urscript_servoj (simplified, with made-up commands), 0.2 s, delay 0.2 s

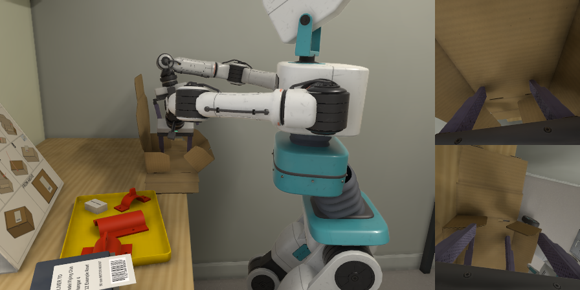R joints 95 43 -87 66 -80 110 -81, 503 -323 906, -26 5 -97, -93 -28 23, 128. L joints 87 -11 -100 60 -83 45 -7, 505 -254 819, 15 -57 -81, 97 25 0, 90. Torso joints 268. Base. Camera 181 967 1201, 12 -95 -27, -99 -14 3
right: servoj([1.6618, 0.7423, -1.5218, 1.1478, -1.3983, 1.9182, -1.4064])
right: rq_move(0)
left: servoj([1.5265, -0.1836, -1.7444, 1.0483, -1.4537, 0.7795, -0.1188])
left: rq_move(76)
set_torso([0.268])
set_base([0.000, 0.000, 0.0000])

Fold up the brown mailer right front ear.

right: servoj([1.6608, 0.8629, -1.5477, 1.3287, -1.3928, 1.7453, -1.3511])
left: servoj([1.5058, -0.2020, -1.7629, 1.0193, -1.4618, 0.7776, -0.1200])
left: rq_move(75)
set_base([0.000, 0.000, -0.0002])
